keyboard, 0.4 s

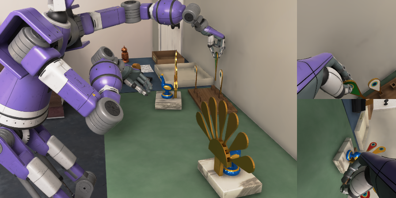R -21 443 1215, 68 64 -36, 34 16 93, 4, tips 15 37 124, 21 56 125, 4 56 125, -12 57 122. L 306 344 1435, 7 100 -2, -99 7 -9, 0, tips 15 -39 124, 24 -54 126, 6 -55 125, -10 -41 59. Base. Camera 1371, -1 36 93, 100 2 0

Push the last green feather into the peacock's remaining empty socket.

L> a78 r54 k9 e4 ring 0 -1 -2
